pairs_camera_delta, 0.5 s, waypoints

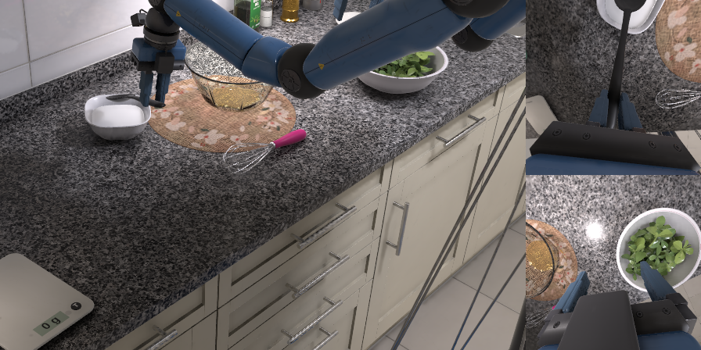R 225 -397 2108, -17 68 72, 88 -23 42, 94. L -221 -154 1751, -19 84 52, 89 -8 45, 22. Camera 1067, 6 -82 -56

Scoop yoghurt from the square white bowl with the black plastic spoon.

R: position x=+0 y=+0 z=+0 | L: position x=-2 y=+8 z=+8 rotation rx=-0.7 ry=+0.8 rz=-1.2 grip=-22
